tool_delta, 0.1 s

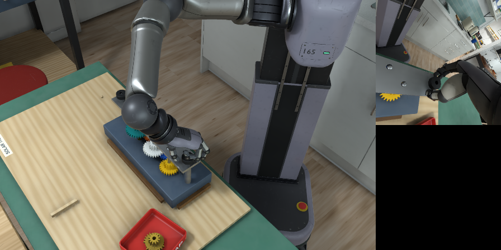R 3 719 560, -1 100 0, 99 1 15, 35, tips 13 16 104, 20 63 106, 6 64 105, -9 33 55. Base. Camera 1730, 0 74 68, 100 -1 0

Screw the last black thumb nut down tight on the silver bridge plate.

R499502500500500431499t499500500i500500500m500500500r500500500 B500500500
